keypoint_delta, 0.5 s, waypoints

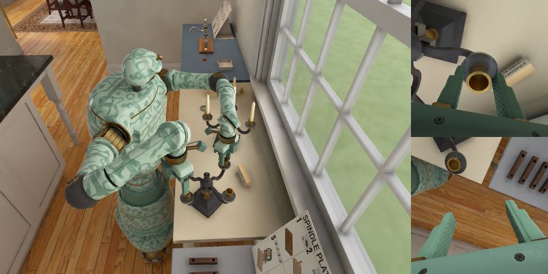R -86 685 525, 0 100 0, 62 0 -78, 69. L 86 847 775, -2 100 -2, 63 3 78, 39. Base. Camera 1023, 0 68 74, 100 0 0

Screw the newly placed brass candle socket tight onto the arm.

R500500500 L499500500478498469525501531
